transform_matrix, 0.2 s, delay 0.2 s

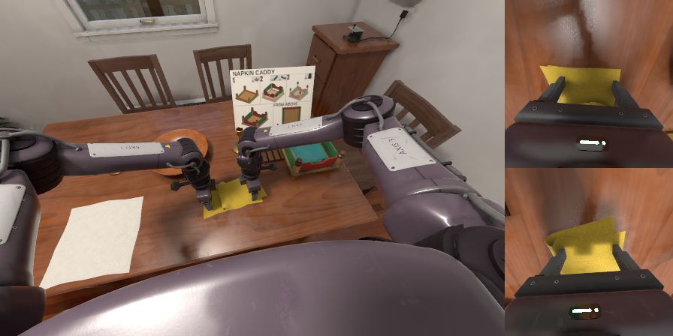R 452 -78 14, 0 0 -100, -100 -7 0, 89. L 449 103 14, 0 0 -100, 100 0 0, 90. Base. Head -12 56. Camera 124 -15 670, 55 -12 -83, -21 -98 0
right matrix: 0.069 -0.998 0.001 0.452 -0.998 -0.069 0.002 -0.078 -0.002 -0.001 -1.000 0.014; gripper: 0.089
left matrix: 0.005 1.000 -0.002 0.449 1.000 -0.005 0.004 0.103 0.004 -0.002 -1.000 0.014; gripper: 0.090
base: 0.000 0.000 0.000
head: -0.208 0.976

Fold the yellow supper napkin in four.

right matrix: 0.061 -0.998 -0.001 0.451 -0.998 -0.061 0.002 -0.084 -0.002 0.000 -1.000 0.012; gripper: 0.090
left matrix: 0.006 1.000 0.001 0.449 1.000 -0.006 0.003 0.103 0.003 0.001 -1.000 0.011
